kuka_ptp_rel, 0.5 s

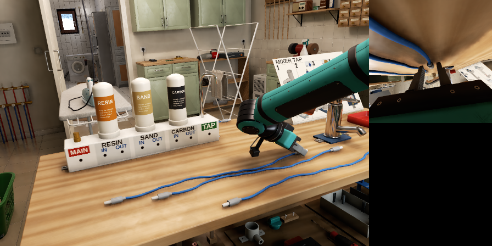R joints -30 2 118 -50 82 122, 595 116 20, 21 -75 -62, 96 27 0, 31. Base. Camera -196 543 398, 95 -8 -30, -10 -99 -6

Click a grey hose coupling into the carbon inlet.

PTP_REL {A1 -0.02, A2 0.09, A3 0.11, A4 -0.04, A5 -0.01, A6 0.13}
GRIP(0.0)
